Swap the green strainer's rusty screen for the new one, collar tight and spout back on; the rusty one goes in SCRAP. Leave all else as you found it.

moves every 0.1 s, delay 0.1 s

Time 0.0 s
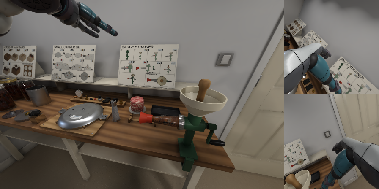C526 R598525296450555567573485567119t521487652i530630654m506630655e652588183 L458485368557539572575511434119t521513652i530370654m506370654e344507282 E524526

hold
B498501500
B494505498
B488510496
B481515495
B475519494
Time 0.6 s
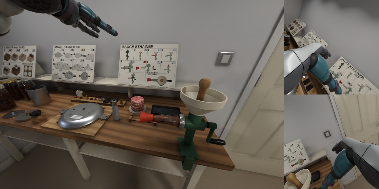C526 R598525296450555567573485567119t521487652i530630654m506630655e650588182 L458485368557539572575511434119t521513652i530370654m506370654e343507281 E524526

B469523492
B464527490
B460531488
B457534488
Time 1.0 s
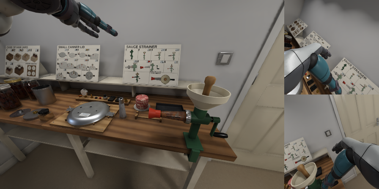C526 R598525296450555567573485567119t521487652i530630654m506630655e652588183 L458485368557539572575511434119t521513652i530370654m506370654e344507282 E524526

B454537487
B451539487
B449540486
B449540486
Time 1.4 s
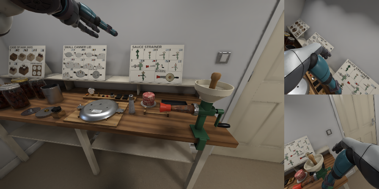C526 R598525296450555567573485567119t521487652i530630654m506630655e649589181 L458485368557539572575511434119t521513652i530370654m506370654e342507281 E524526

B449540485
B450539486
B452537487
B455535488
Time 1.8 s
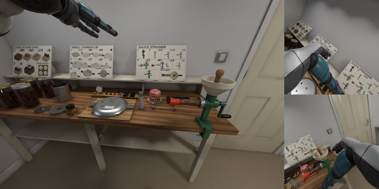C526 R598525296450555567573485567119t521487652i530630654m506630655e652589183 L458485368557539572575511434119t521513652i530370654m506370654e345507282 E524526

B458533488
B462530489
B466527490
B471523492
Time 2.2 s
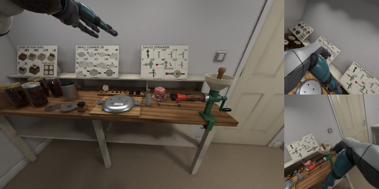C526 R598525296450555567573485567119t521487652i530630654m506630655e652589184 L458485368557539572575511434119t521513652i530370654m506370654e345507282 E524526

B477518493
B483513495
B489508497
hold
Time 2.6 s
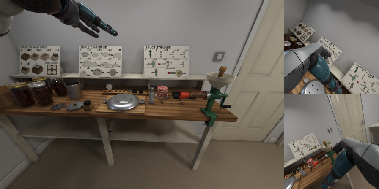C526 R598525296450555567573484567119t521487652i530630654m506630655e653589184 L458485368558539572575511434119t521513652i530370654m506370654e345507282 E524526

hold
hold
hold
hold
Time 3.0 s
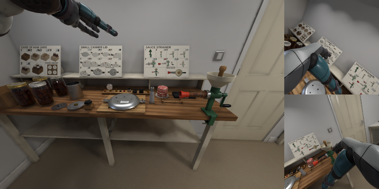C526 R598525296450555567573485567119t521487652i530630654m506630655e652588183 L458485368557539572575511434119t521513652i530370654m506370654e344507282 E524526

hold
E491499
E468497
E437494
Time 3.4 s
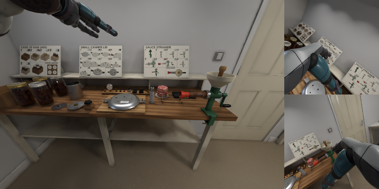C526 R597525298449555566572485568119t521487652i530630654m506630655e653589186 L456485368556539573576511436119t521513652i530370654m506370654e344507280 E524526

E411491
E402490
E417492
E447495
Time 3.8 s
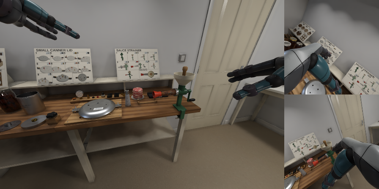C524 R571526322432555549549485586119t521487652i530630654m506630655e657589231 L416486349533539586591511460119t521513652i530370654m506370654e334508232 E507524

hold
hold
hold
hold
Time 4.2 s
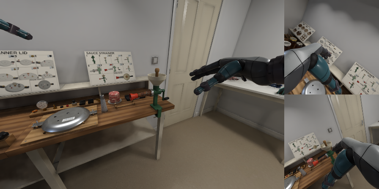C523 R552526334424555535533485593119t521487652i530630654m506630655e653590260 L395487332517539591597511477119t521513652i530370654m506370654e335508202 E496523

hold
hold
L501507501502502501500t500498501i500502501m500502500
L502516502504504503500t500495501i500506501m500506500
L502530503508508505500t500491501i500509501m500509500
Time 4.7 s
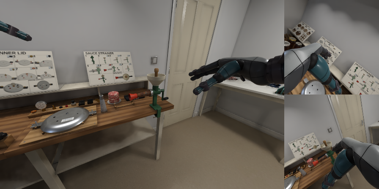C523 R552527334424555535533485593119t521487652i530630654m506630655e653590260 L395488332518538591596512476119t521512652i530372654m506371654e334509202 E496523

L502539504511511506500t500490501i500510500m500511500
L503547505513513507500t500489500i500510500m500511500
L504549505514514507500t500489500i500510500m500511500
L505550505514515507500t500489500i500510500m500511500
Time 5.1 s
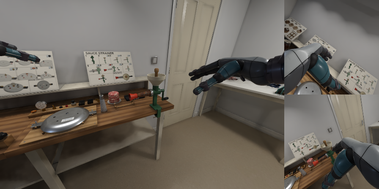C523 R552526334424555535532485593119t521487652i530630654m506630655e653590260 L397506334530525592589528463091t522498653i530387655m506386654e328544200 E496523

L505550505514515508500t500494500i500504500m500503500
L505550506515515508500t499500500i500499500m500501500
L505553506516515508500t500499500i500501500m500502500
L506557507516516509500t500495500i500504500
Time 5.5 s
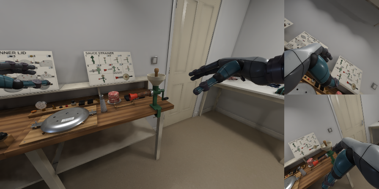C523 R552526334424555535532485593119t521487652i530630654m506630655e653590260 L399524336545513589577544455082t521493653i530390655m506390654e331573195 E496523

L511557510514515511500t500501500i500499500m500501500e538589489
L519551514510512512500t500499500i500501500m500502500
L529538519505505513500t500495500i500504500m500503500
L539526522500499514500t500501500i500499500m500501500
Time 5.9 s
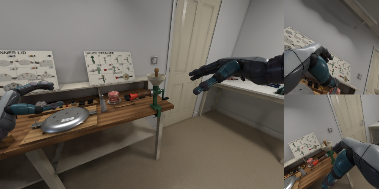C523 R552526334425555535533485593119t521487652i530630654m506630655e653590260 L406545341558507581560563451079t521491653i530392655m506393654e344606190 E496523

L541514521496495513500t500500499i500501500
L537506519494493511500t500502500
L532503516494492510500e496487545
L531502516493492510500e509505549
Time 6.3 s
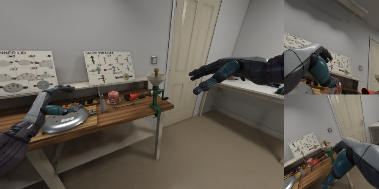C523 R552526334425555535533485593119t521487652i530630654m506630655e653589260 L421551350549521585553571453076t521490653i530394655m506394654e344606205 E496523

L533503518493491510500e524523557
L537502520492491511500e535530566
L540503520492490512500e538523570
L543502522492489513500e540512575
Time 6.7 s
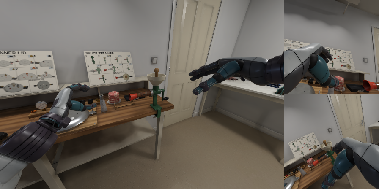C523 R552527334425555535533485593119t521487652i530630654m506630655e653590260 L434553357533536587548573452076t521490653i530394655m506394654e352614229 E496523

L545503523492489513500e545506576
L550504526490488514500e555502581
L555504529489486516500e565496583
L559504531489485517500e572489581
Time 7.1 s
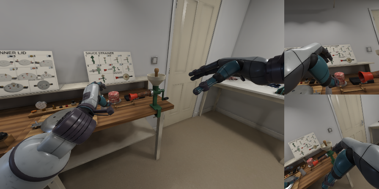C523 R552526334425555535533485593119t521487652i530630654m506630655e653589260 L453556368510550586542576450076t521490653i530394655m506394654e372618260 E496523

L560505532489485517500e574483573
L560505532489486517500e574477564
L560505532489486517500e574472556
L556506529489486516500e570471545
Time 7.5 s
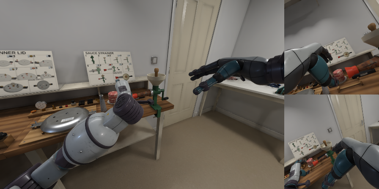C523 R552526334425555535533485593119t521487652i530630654m506630655e653589260 L476558380478561576533578447076t521490653i530394655m506394654e402611290 E496523

L549506526491488514500e561474534
L537504521493491511500e547479523
L525503515495494507500e532486514
L513501508497497504500
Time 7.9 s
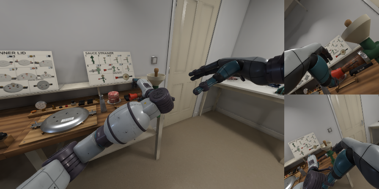C523 R552527334425555535533485593119t521487652i530630654m506630655e653590260 L494561390454563562528577442076t521490653i530394655m506394654e430599307 E496523

L505501503
L500501501500500500500
hold
hold
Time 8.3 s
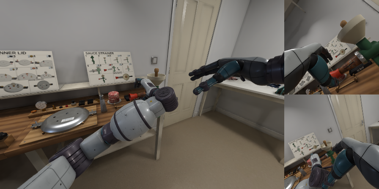C523 R552527334424555535533485593119t521487652i530630654m506630655e653590260 L495561391452563561527577442076t521490653i530394655m506394654e432598308 E496523

hold
hold
L500500501
hold
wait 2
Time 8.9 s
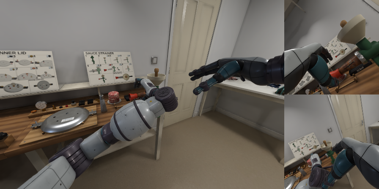C523 R552527334424555535533485593119t521487652i530630654m506630655e653590260 L495561392452563561527577442076t521490653i530394655m506394654e432598307 E496523

L498502502t500497500i500503500m500503500
L496504504t500495500i500504500m500505500
L492508508i500504500m500505500
L490511511t500496500i500504500m500505500
L488513513t500496500i500505500m500505500
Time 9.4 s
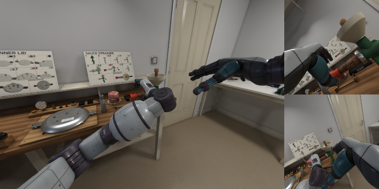C523 R552527334424555535533485593119t521487652i530630654m506630655e653590260 L494562393452563561527577442069t522487653i530397655m506398654e431599307 E496523

L487514514
L488513514t500501500i500500499m500501500e489504496
L489512512t500495500i500503500m500502500e490503497
L491509509t499500500i500501500m500501500e492502497
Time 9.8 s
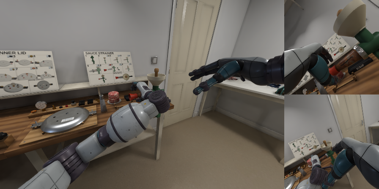C523 R552526334424555535533485593119t521487652i530630654m506630655e653590260 L488569399452563561527577442062t522484653i530401654m506402655e426602305 E496523

L494507506t500498500
hold
hold
L500500500
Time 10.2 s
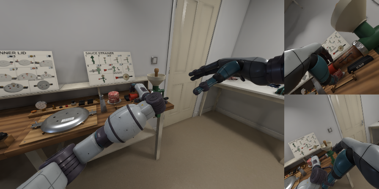C523 R552527334424555535533485593119t521487652i530630654m506630655e653590260 L486571402452563561528577442058t521482653i530403655m506403655e425602304 E496523

hold
Lt500498500i500502500m500502500
Lt500495500i500505500m500505500
Lt500492500i500509500m500509500
Lt500490500i500510500m500510500
Lt500489500i500511500m500511500
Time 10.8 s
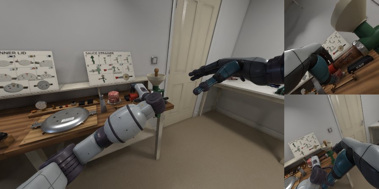C523 R552527334424555535533485593119t521487652i530630654m506630655e653590260 L486571402452563561527577442050t521478653i530408655m506408655e425602304 E496523

Lt500489500i500511500m500511500
Lt500497500i500505500m500505500
Li500501499m500501499
Lt500494498i500502499m500501499
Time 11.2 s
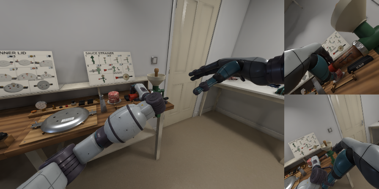C523 R552527334424555535533485593119t521487652i530630654m506630655e653590260 L486571402452563561527577442032t522470654i530418655m506418655e425602304 E496523

Lt501489497i500505498m500502498
Lt501488497i500506499m500504499
Lt501488498i500507499m500505499
L499499500
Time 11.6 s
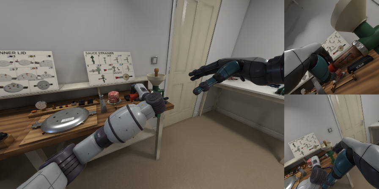C523 R552527334424555535533485593119t521487652i530630654m506630655e653590260 L486571402452563561527577442031t522469653i530418654m506417655e425602304 E496523

L498499499
L497500499i500507498
L497500499
L496500498
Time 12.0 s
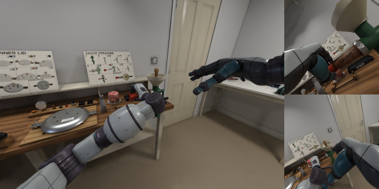C523 R552527334424555535533485593119t521487652i530630654m506630655e653590260 L485571401452563561527577442031t522469654i530419655m506418655e424603304 E496523

L494500497
L492500496
L490500495
L489500495
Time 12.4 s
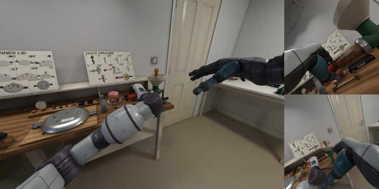C523 R552527334424555535533485593119t521487652i530630654m506630655e653590260 L483571400452563561527577442031t522470654i530419655m506418655e422603303 E496523

L489500495
L490500496
L493500496
L495500498e494498500
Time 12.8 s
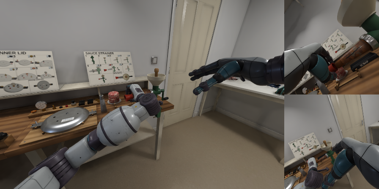C523 R552527334424555535532485593119t521487652i530630654m506630655e653590260 L478571398452563561527577442031t522470654i530419655m506418655e418604301 E496523

hold
L499500500
hold
hold
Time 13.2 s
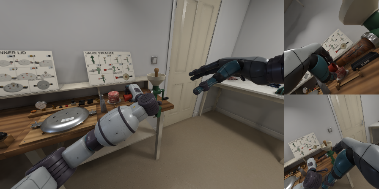C523 R552526334424555535533485593119t521487652i530630654m506630655e653590260 L477571398452563561527577442031t522470654i530419655m506418655e417604301 E496523

L500501499501500497500
L498503499503500494500
L497506498506500489500
L495508498508500484500
L495511497510500479500e499523484
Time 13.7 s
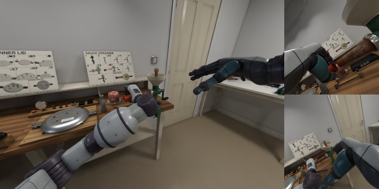C523 R552526334424555535533485593119t521487652i530630654m506630655e653590260 L477572397458564564534576445031t522470654i530419655m506418655e417607299 E496523

L493512497511500477500e498526481
L493514496512500475500e500529479
L493515496512500475500e501531477
L493515496513499474500e502530476
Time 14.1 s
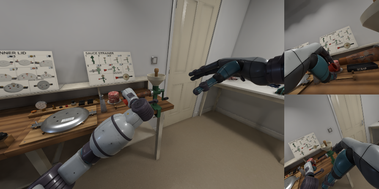C523 R552527334424555535532485593119t521487652i530630654m506630655e653590260 L475577396480565574558569456031t522470654i530419655m506418655e416618292 E496523

L493515496513499474500
L494516496513500475500
L494515496513500475500e505528473
L494516497513500475500e506527473
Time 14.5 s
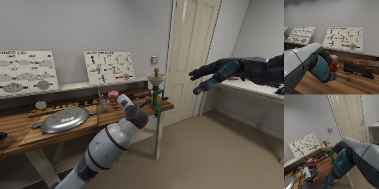C523 R552526334424555535532485593119t521487652i530630654m506630655e653590260 L474583395502554584580549466031t522470654i530419655m506418655e418631281 E496523

L495516497513500475500e508526472
L496516497512500476500e509524473
L496515497510499479500e509520476
L496514498508499484500e507515480
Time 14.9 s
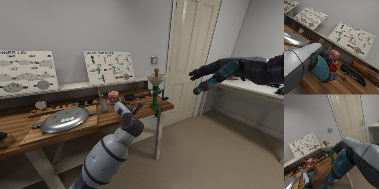C523 R552526334424555535532485593119t521487652i530630654m506630655e653590260 L473588394519534592593523472031t522470654i530419655m506418655e420641270 E496523

L497512499506500489500
L499510499503500494500
L500509499501500497500
L501507500
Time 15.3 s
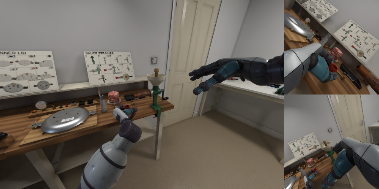C523 R552527334424555535533485593119t521487652i530630654m506630655e653590260 L472593394524523594596508474031t522470654i530419655m506418655e422647263 E496523

L500506500
L500504500
L500502500
L500502500
